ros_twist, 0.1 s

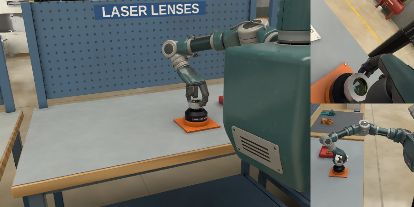R 575 -166 97, -1 -1 -100, -98 -18 1, 54, tips 15 11 124, 24 80 126, 6 80 126, -10 40 66, -22 39 60. Base. Camera -269 458 432, 84 -44 -31, -48 -88 -4

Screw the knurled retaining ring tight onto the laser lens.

twist: {linear: {x: 0.000, y: 0.000, z: 0.000}, angular: {x: 0.00, y: 0.00, z: 0.00}}
gripper: {position: 0.038}
thumb: {thumb_x: 0.008, thumb_y: 0.077, thumb_z: -0.019}
index: {index_x: -0.001, index_y: -0.049, index_z: -0.009}
middle: {middle_x: -0.001, middle_y: -0.039, middle_z: -0.008}
ring: {ring_x: 0.001, ring_y: 0.000, ring_z: -0.025}
little: {little_x: 0.000, little_y: -0.010, little_z: -0.020}
cmd_vel: {linear: {x: 0.000, y: 0.000}, angular: {z: 0.00}}
